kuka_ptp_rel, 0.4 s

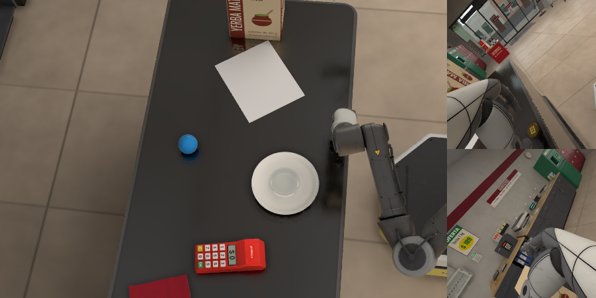R joints 12 77 31 141 -132 73 -36, 518 -336 449, 83 55 -4, 55 -83 -12, 104, tips 9 -10 133, 25 112 135, 7 113 135, -11 113 131. L joints 38 52 -46 129 75 -64 -22, 496 101 42, 10 -5 -99, 1 100 -5, 31, tips 14 -18 124, 16 -83 125, 7 -47 80, -11 -43 71. Torso joints 751. Camera 614 1000 1872, 12 -40 -91, -99 -13 -7

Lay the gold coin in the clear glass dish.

L: PTP_REL {A1 1.71, A2 -2.12, A3 -2.18, A4 -4.33, A5 2.14, A6 -2.32, A7 0.33}
L: GRIP(29.1)
L: SET_thumb({thumb_x 0.0, thumb_y -0.4, thumb_z -1.4})
L: SET_index({index_x 0.0, index_y 3.2, index_z -1.1})
L: SET_middle({middle_x -1.0, middle_y 0.0, middle_z 0.1})
L: SET_ring({ring_x 0.0, ring_y 0.2, ring_z 1.1})
